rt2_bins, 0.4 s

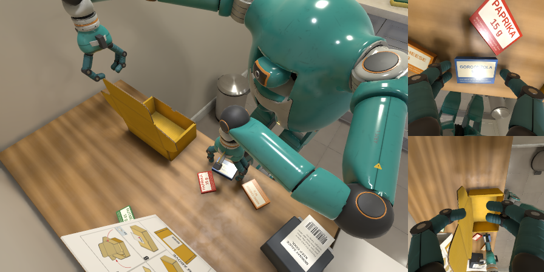R 567 -274 225, -3 6 -100, -96 -29 1, 32, tips 0 -25 129, 12 24 131, -12 24 131. L 386 102 22, 0 -1 -100, 39 -92 1, 89, tips 0 53 146, 12 -52 146, -12 -53 146. Base. Camera 645 347 655, -34 -49 -80, -83 56 1

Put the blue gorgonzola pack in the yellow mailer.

0 128 128 128 128 128 128 191 128 128 128 128 128 128 128 128 128 128 128 122 128 128 128 134 128 126 128 128 131 129 128 131 128 128 128 128
